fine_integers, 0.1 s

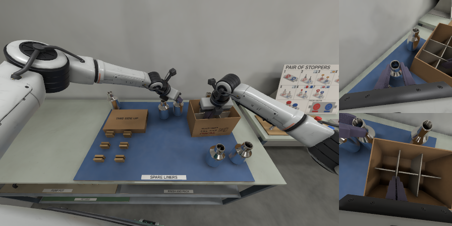R 588 -120 871, 25 6 -97, 24 -97 0, 2. L 694 45 907, 57 -35 -74, -53 -85 0, 35. Base. Head 9 45. Camera 150 12 1332, 70 11 -71, 15 -99 0
58837,-12020,87074,-30674,-3669,-3991,172,69439,4527,90663,26543,-7560,10232,3469,0,0,0,1536,7870

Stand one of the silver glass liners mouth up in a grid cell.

58824,-12037,87054,-30676,-3664,-3997,1572,69441,4515,90692,26546,-7567,10243,2682,4,0,1,1530,7867
